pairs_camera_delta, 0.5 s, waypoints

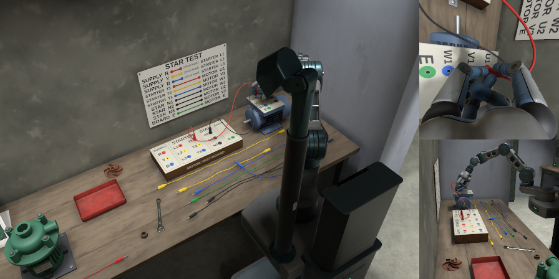R 254 -236 1832, -39 39 84, 13 -87 47, 0, tips 0 -16 157, 25 0 160, 0 -23 98, 7 0 141. Base. Camera 2006, -7 -74 -67

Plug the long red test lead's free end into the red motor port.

position x=+0 y=+2 z=+3 rotation rx=-0.4 ry=-0.9 rz=-0.8 index index_x=-13 index_y=+0 index_z=-5 middle middle_x=+0 middle_y=+0 middle_z=+0 ring ring_x=+5 ring_y=+0 ring_z=-4 | base forward=+0 left=+0 turn_left=+0.0
